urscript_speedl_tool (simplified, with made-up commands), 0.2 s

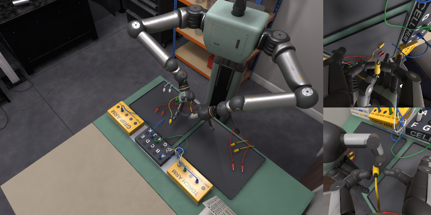R 155 1137 773, 27 66 -70, -93 37 -2, 26, tips 0 -23 129, 23 100 131, 0 20 131, -23 101 130. L 156 1147 767, -59 75 30, -78 -44 -45, 6, tips 0 14 127, 23 -78 145, 0 -10 130, -23 -78 145. Base. Camera 1271, -1 81 59, 100 1 0

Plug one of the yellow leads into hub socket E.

right: speedl(in_tool([-0.007, -0.001, 0.014, 0.01, 0.03, 0.00]), a=5)
right: rq_move(217)
right: set_thumb([0.000, 0.007, 0.001])
right: set_index([0.000, 0.000, 0.000])
right: set_middle([0.000, -0.014, 0.000])
right: set_ring([0.000, 0.000, 0.000])
left: speedl(in_tool([0.000, 0.000, 0.000, 0.00, 0.00, 0.00]), a=5)
left: rq_move(255)
left: set_thumb([0.000, 0.000, 0.000])
left: set_index([0.000, 0.000, 0.000])
left: set_middle([0.000, 0.000, 0.000])
left: set_ring([0.000, 0.000, 0.000])
set_base([0.000, 0.000, 0.00])
